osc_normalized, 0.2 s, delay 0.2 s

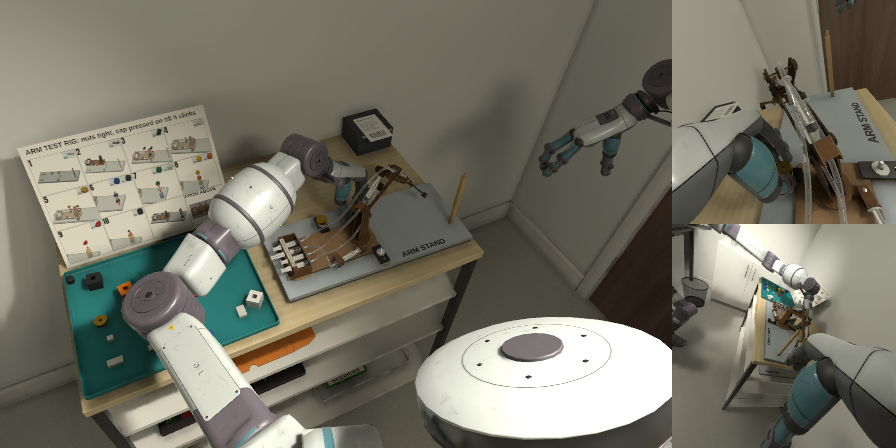R 804 -449 223, 0 1 -100, 9 100 1, 119, tips 21 -14 152, 30 130 154, 6 130 155. L 863 75 62, -14 -13 -98, -69 72 0, 17, tips 23 -38 153, 33 -76 154, 9 -75 152. Base. Camera -36 240 1015, 66 -9 -75, -10 -99 4

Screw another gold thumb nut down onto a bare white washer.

[0.000, 0.000, 0.000, 0.000, 0.000, 0.000, -1.00, 0.000, 0.000, 0.000, 0.000, 0.000, 0.000, 0.000, 0.000, 0.000, -0.001, -0.006, 0.005, 0.002, -0.007, -0.399, 0.95, 0.000, 0.063, 0.019, 0.002, -0.026, 0.006, 0.000, -0.018, 0.002, 0.000, 0.000, 0.000]
